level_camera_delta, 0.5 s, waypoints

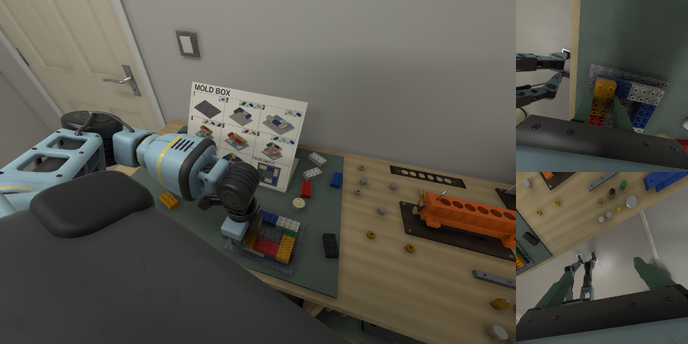R 445 233 -3, 0 100 1, 84 0 -54, 110. L -37 509 264, 0 100 0, 38 0 93, 30. Base. Head 33 45. Camera 565, 0 71 71, 100 0 0

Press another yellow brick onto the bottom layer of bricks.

R500500501500500500500 L500518500500500500470 B500500500
